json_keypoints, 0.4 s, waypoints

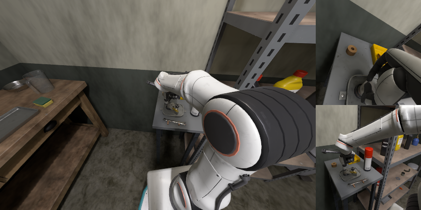R 592 -13 71, 2 1 -100, 77 -64 1, 0, tips 24 52 155, 26 80 157, 9 64 89, -14 61 79, -31 60 72. Base. Camera 22 146 616, 71 -9 -70, -13 -99 0
{"arm": {"points": [589.7, -14.1, 191.3, 584.1, -6.6, 71.3, 599.5, -19.4, 71.4], "thumb": [24.3, 52.3, 154.8], "index": [25.7, 79.9, 157.2], "middle": [9.3, 64.1, 89.1], "ring": [-14.0, 61.4, 79.4], "little": [-31.3, 59.7, 72.5]}, "base": [0.0, 0.0, 0.000]}

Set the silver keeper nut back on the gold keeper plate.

{"arm": {"points": [529.0, -52.5, 202.3, 522.1, -46.0, 82.2, 537.5, -58.8, 82.3], "thumb": [25.4, 60.6, 150.8], "index": [27.1, 72.8, 153.0], "middle": [9.3, 64.1, 89.0], "ring": [-14.2, 61.7, 79.1], "little": [-30.8, 59.7, 72.5]}, "base": [0.0, 0.1, 0.000]}
